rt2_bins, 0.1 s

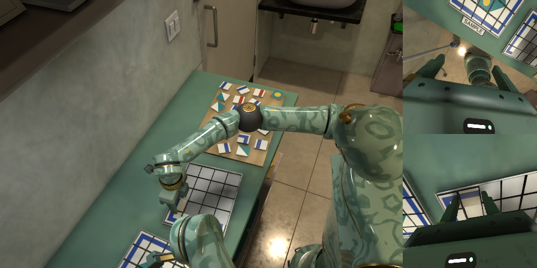R 629 -29 880, 0 0 -100, -15 -99 0, 52. L 477 250 1087, 1 0 -100, 1 -100 0, 110. Base. Camera 391 454 1801, 17 -64 -75, -98 -18 -8

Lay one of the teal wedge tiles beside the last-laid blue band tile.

0 128 128 130 128 128 128 120 128 128 128 128 128 128 0 128 128 128
